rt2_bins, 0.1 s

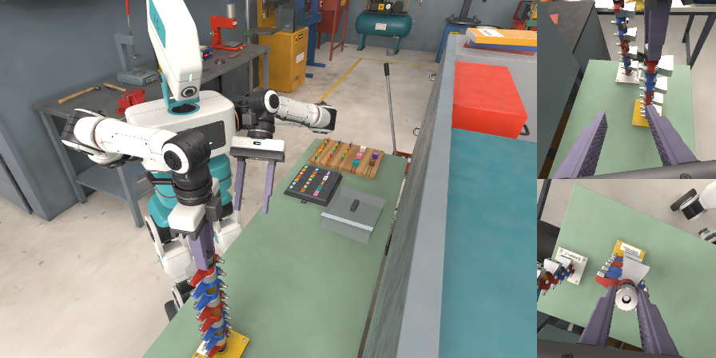R 570 -166 395, 0 0 -100, -69 72 0, 29. L 512 -17 421, 46 -45 -77, -70 -71 -1, 56. Base. Camera 1020 -304 917, -68 45 -58, 55 83 0

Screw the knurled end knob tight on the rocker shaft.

0 128 128 128 128 128 127 161 128 128 128 128 128 128 143 128 128 128
